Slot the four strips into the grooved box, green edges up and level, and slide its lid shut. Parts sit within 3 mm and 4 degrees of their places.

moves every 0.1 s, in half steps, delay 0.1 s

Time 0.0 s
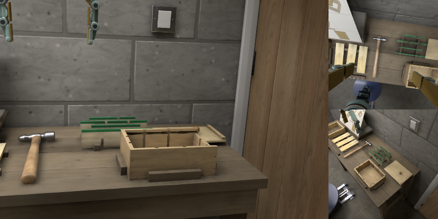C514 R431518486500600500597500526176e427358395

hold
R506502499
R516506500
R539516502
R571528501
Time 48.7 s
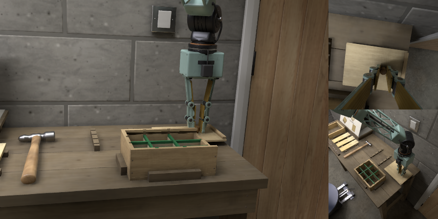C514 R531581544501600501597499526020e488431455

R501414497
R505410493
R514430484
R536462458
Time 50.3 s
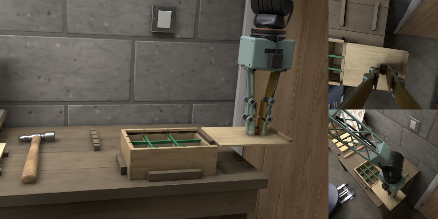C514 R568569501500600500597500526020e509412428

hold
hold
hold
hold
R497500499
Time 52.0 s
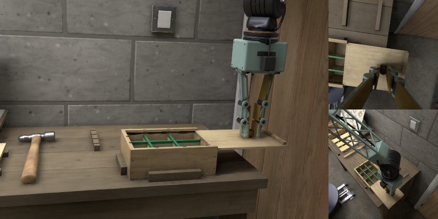C514 R563570500500600500597500526020e507410428

R463498490
R447498485
R434500483
R429500481
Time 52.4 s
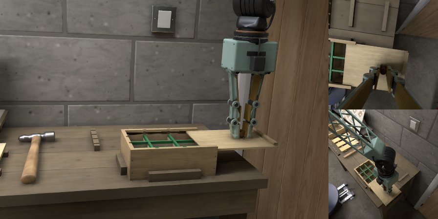C514 R553570497501600501597499526020e501404427

R426500480
R426500480
R427500482
R429500481
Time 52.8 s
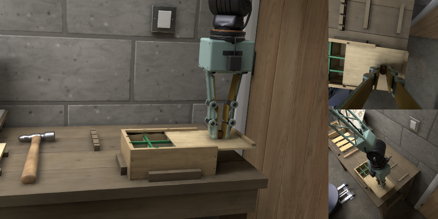C514 R538570493501600501597499526020e493397426

R429500481
R429500481
R433500481
R440500485
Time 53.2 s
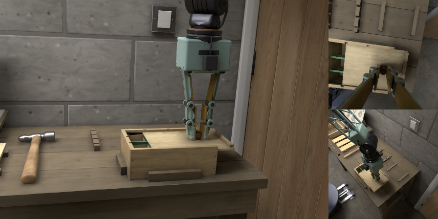C514 R523570489501600501597498526020e484392426

R455500488
R471500493
R481500494
R486500496
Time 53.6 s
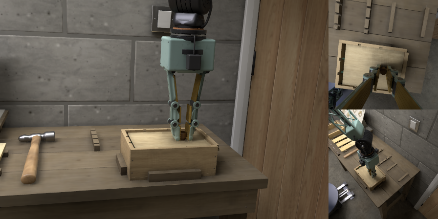C514 R516570487501600501597499526020e481390426

R489500497
R495500498
hold
hold
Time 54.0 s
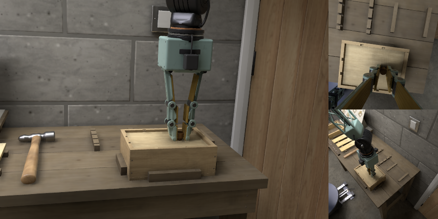C514 R514570487501600500597499526020e480390426

hold
R500500500500500500515
hold
hold
hold
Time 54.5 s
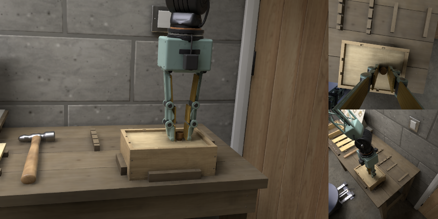C514 R514570487501600500597499526035e480390426

hold
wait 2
R500492500
R500480500
R500452500
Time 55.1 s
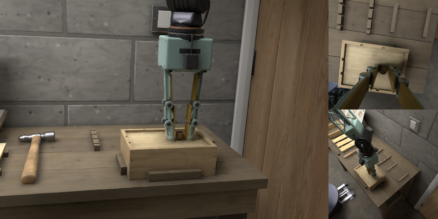C514 R514568487501600500597499526035e480389425

R500428500
R500414500
R500418500
R501442502
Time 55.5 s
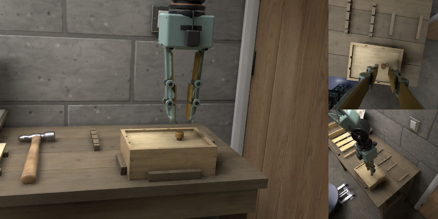C514 R514552486501600501597499526035e475380416

R501468502
R501490502
hold
hold
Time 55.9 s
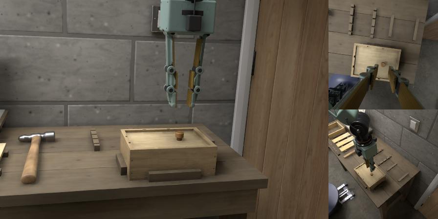C514 R514547487501600500597499526035e474378414

hold
hold
hold
hold
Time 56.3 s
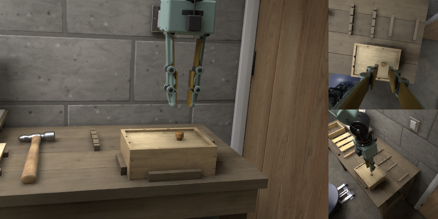C514 R514547487501600500597499526035e474378414

hold
hold
hold
hold
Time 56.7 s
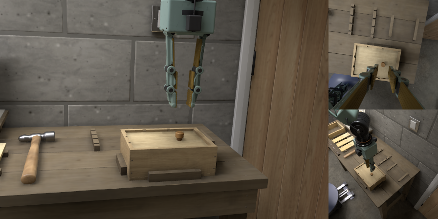C514 R514547487501600500597499526035e474378414

done
